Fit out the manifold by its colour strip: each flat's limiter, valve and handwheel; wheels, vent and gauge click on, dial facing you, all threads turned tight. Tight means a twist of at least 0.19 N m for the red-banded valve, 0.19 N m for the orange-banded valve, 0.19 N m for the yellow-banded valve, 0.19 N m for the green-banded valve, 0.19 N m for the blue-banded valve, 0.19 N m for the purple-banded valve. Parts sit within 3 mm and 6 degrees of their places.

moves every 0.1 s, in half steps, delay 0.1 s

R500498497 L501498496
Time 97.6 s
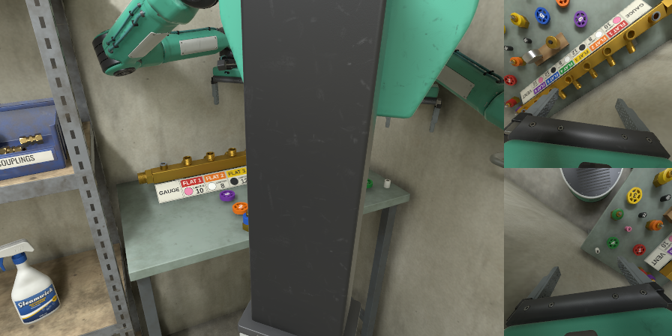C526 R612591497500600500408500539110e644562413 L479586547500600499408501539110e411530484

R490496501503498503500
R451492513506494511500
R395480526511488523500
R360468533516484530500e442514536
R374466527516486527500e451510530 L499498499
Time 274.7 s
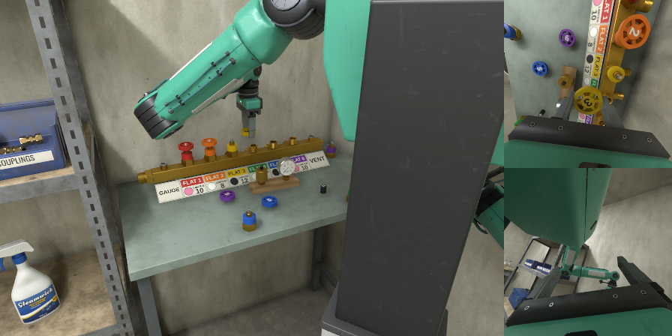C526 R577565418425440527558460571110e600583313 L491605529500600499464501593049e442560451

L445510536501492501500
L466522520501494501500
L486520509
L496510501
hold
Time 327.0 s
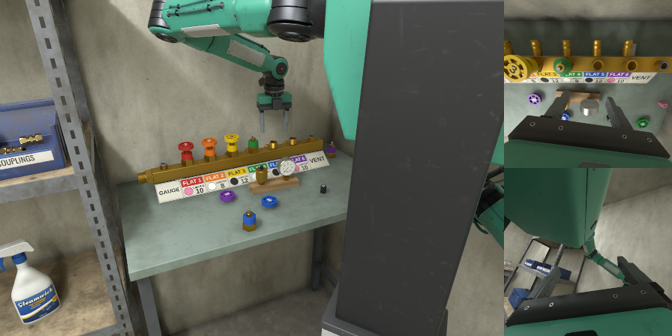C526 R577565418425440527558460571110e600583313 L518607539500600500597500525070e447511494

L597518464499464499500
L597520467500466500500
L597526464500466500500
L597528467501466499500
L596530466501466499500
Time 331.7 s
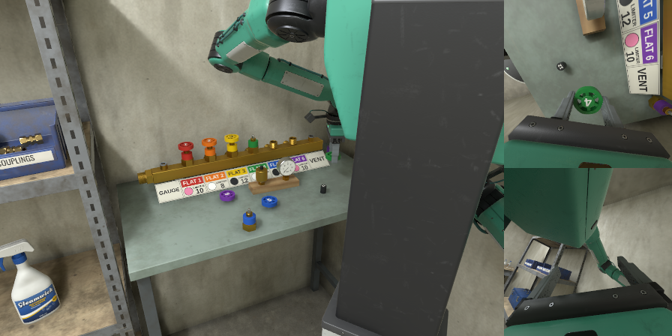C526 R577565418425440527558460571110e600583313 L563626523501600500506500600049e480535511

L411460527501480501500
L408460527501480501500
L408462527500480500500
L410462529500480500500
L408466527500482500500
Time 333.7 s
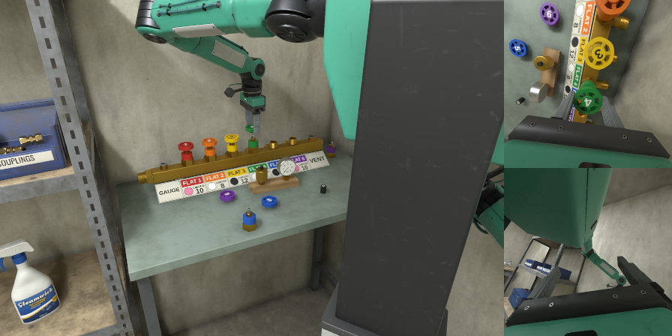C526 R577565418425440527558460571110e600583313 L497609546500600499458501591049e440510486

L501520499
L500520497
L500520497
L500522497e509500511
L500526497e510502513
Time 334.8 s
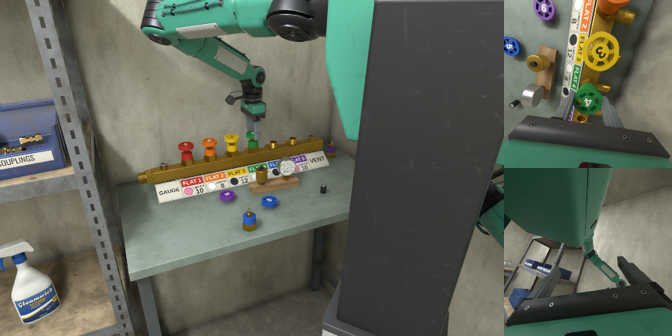C526 R577565417425439527558460571110e600583313 L497615546500600500458500591049e443512488

L499496496
L500492494
hold
hold
hold
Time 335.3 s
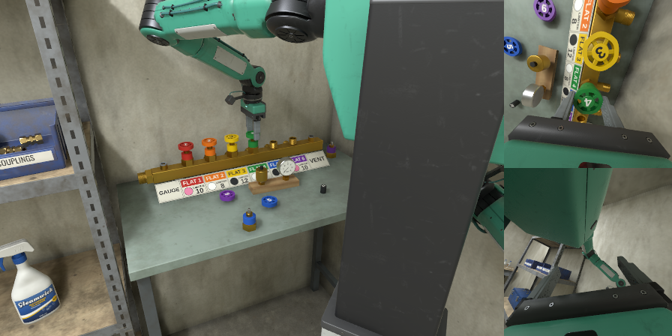C526 R577565418425440527558460571110e600583313 L497615546500600500458500591049e442512488

L501496496500500500500
hold
hold
hold
L500496497
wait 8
L500498497500500500515
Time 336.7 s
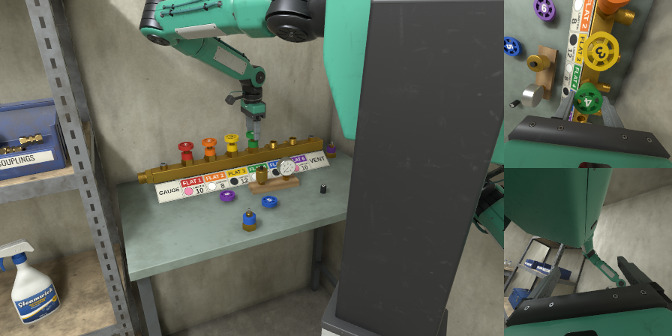C526 R577565418425440527558460571110e600583313 L497615546500600500458500591049e442512488

hold
hold
hold
L503488497
L501466496
L507446490500498500500
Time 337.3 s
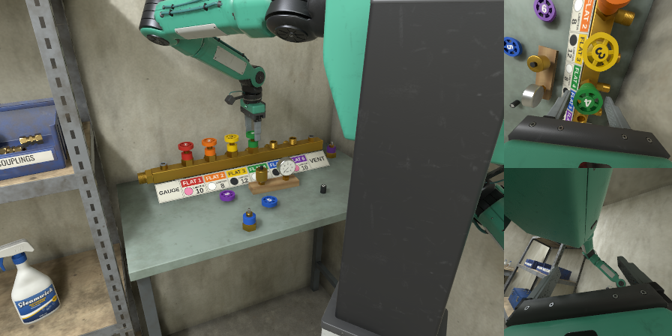C526 R577565418425440527558460571110e600583313 L497614546500600500458500591064e442511488

L524438479500492500500
L547448464500488500500
L569474450500484500500
L585500443500484500500
L589516439500482500500
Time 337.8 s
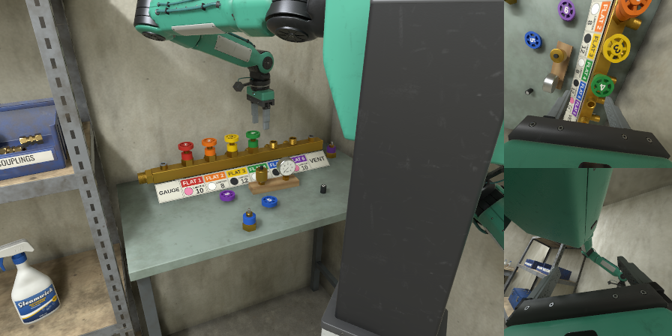C526 R577565418425440527558460571110e600583313 L506602539500600500451500587064e440509486

L586524439500482500500
L583532439499482499500
L582538440499482499500e543532539
L580542442500482500500
L580546445500482500500
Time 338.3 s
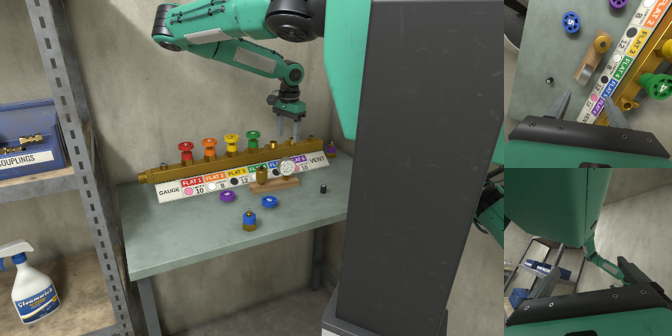C526 R577565418425440527558460571110e600583313 L528610523500600499437501577064e449517494

L578552445500482500500
L571558449500482500500
L566566453500482500500
L556570457500484500500
L542568469500486500500
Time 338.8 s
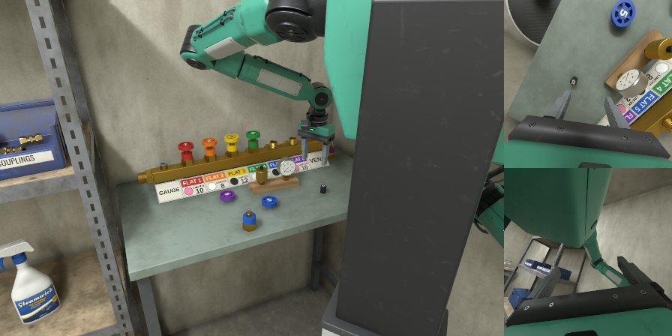C526 R577565418425440527558460571110e600583313 L549625510500600499424500565064e464532503

L525558480501488499500
L514544489501492499500
L506530494500496500500
L501512496500498500500e507502504
hold
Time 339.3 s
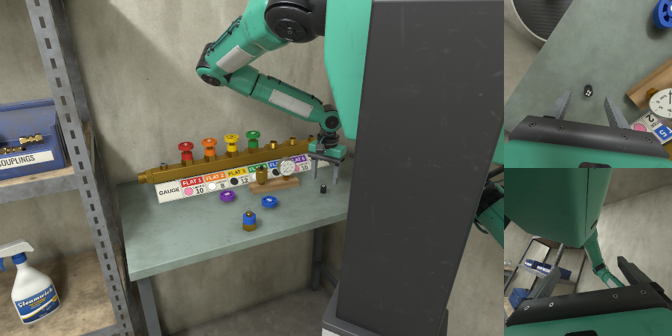C526 R577565418425440527558460571110e600582313 L555640505500600499419500558064e473542504

L501496499
hold
L500504497500500500478
L497518497
L496526496
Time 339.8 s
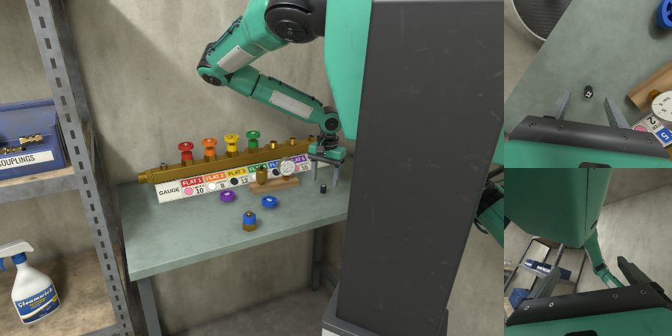C526 R577565418425440527558460571110e600583313 L555641505500600499418500558054e473542504

L499522496
L503512497
L501504499
hold
L500498497
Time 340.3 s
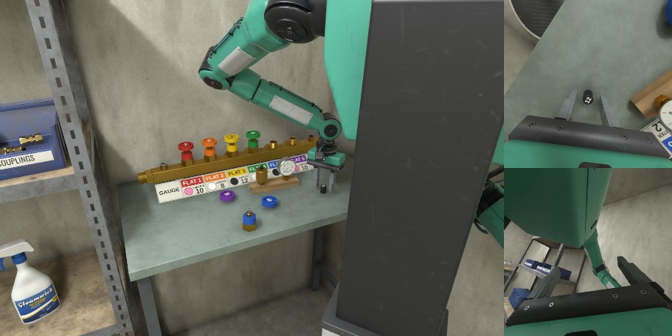C526 R577565418425440527558460571110e600583313 L555646505500600499418500558042e474544504

hold
L500498497500500500473
hold
hold
hold
L501490499
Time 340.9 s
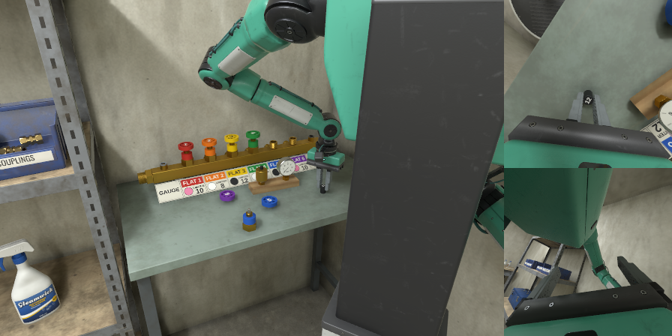C526 R577565418425440527558460571110e600583313 L555646505500600499418500558019e474544504

L501472499500500500496
L497452503500496500500
L490434510500492500500
L479424524500488500500
L466424540500484500500
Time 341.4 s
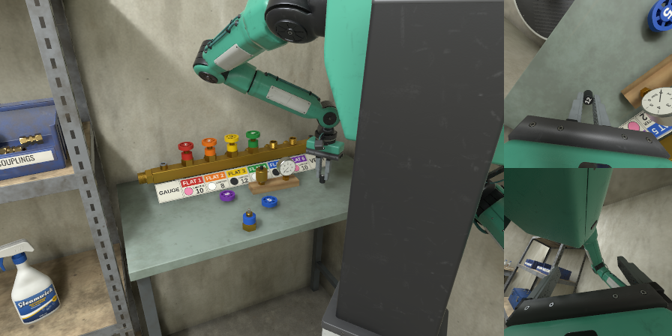C526 R577565418425440527558460571110e600583313 L553635507500600499416501554018e470540504

L455430554500484500500
L448438561500484500500e458446489
L445446567501484501500
L442454570501484501500
L439462572500484500500
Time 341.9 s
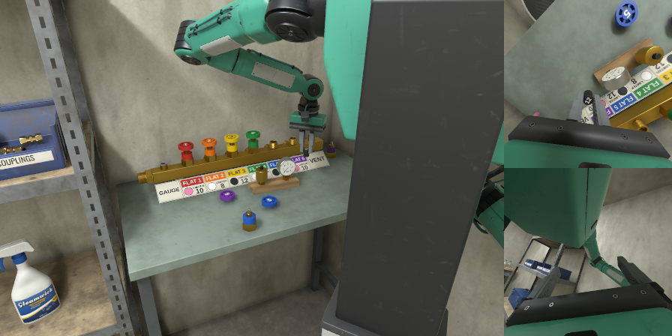C526 R577565418425440527558460571110e600583313 L540618523500600499409500541018e459527501

L438468574500484500500
L438474574500484500500
L438480577501484501500
L441488571501486501500
L451498561501488501500
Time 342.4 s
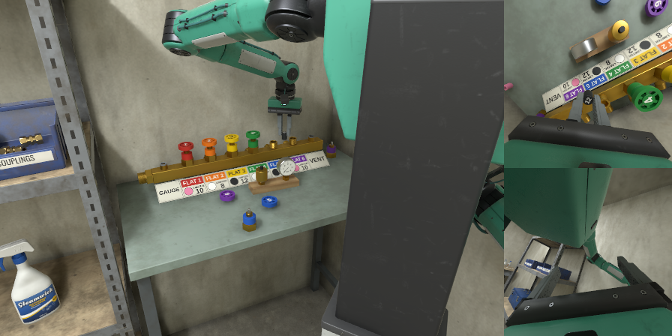C526 R577565418425440527558460571110e600583313 L523612544500600499404500527018e452520497

L461508545500488500500
L476518527500492500500
L487518513503496500500e506500506
L496510504
hold
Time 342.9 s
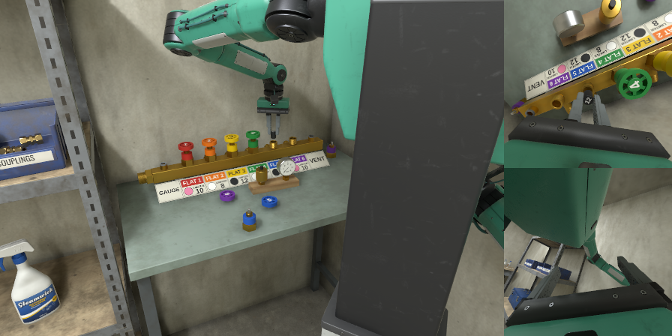C526 R577565418425440527558460571110e600583313 L515615554500600500402500520018e453520497

hold
L501506496
L503516497
L503522497
L501522496
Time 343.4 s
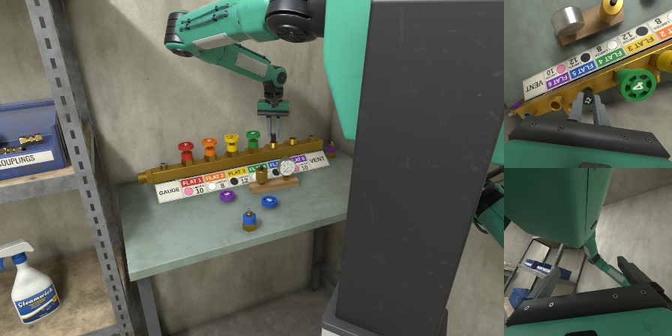C526 R577565418425440527558460571110e600583313 L516617554500600500402500520018e453521498

L500520497
L500514497
L501506496
hold
hold
